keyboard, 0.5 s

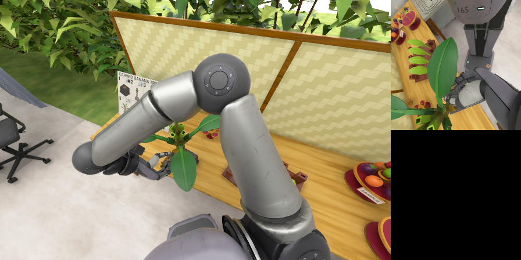R -84 394 187, 57 41 71, 23 75 -62, 22, tips 13 22 104, 17 57 106, 3 56 105, -10 54 102. Base. Camera 744, 0 79 62, 100 0 0

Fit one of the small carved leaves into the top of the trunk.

> a5 r42 s18 e6 j13 z2 middle 1 1 0 ring 0 3 0
